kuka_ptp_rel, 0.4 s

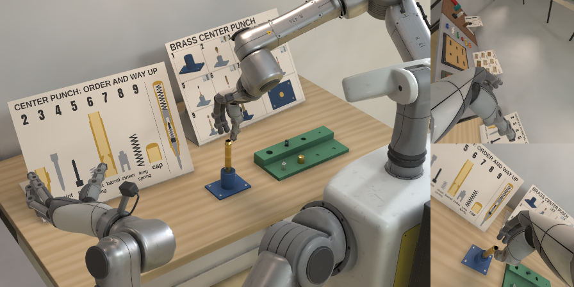R joints 123 43 -105 103 -96 63 -89, 587 -12 171, 0 0 -100, 100 -7 0, 24, tips 15 30 134, 26 70 135, 7 71 136, -11 43 71. L joints -16 54 73 138 -115 66 -64, 398 493 362, 91 -40 7, -41 -90 13, 104, tips 9 10 133, 25 -112 135, 6 -113 135, -11 -113 131. Torso joints 642. Base. Camera -581 886 1072, 68 -50 -54, -60 -80 -1

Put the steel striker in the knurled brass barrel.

R: PTP_REL {A1 0.03, A2 0.11, A3 0.00, A4 0.11, A5 -0.01, A6 0.01, A7 0.00}
R: GRIP(26.6)
R: SET_thumb({thumb_x -1.1, thumb_y -4.2, thumb_z 1.0})
R: SET_index({index_x -0.8, index_y 5.4, index_z 2.0})
R: SET_middle({middle_x -1.2, middle_y -4.6, middle_z -3.0})
R: SET_ring({ring_x 0.0, ring_y -0.2, ring_z 1.0})
L: PTP_REL {A1 -0.02, A2 -0.02, A3 0.06, A4 0.03, A5 0.04, A6 0.01, A7 0.00}
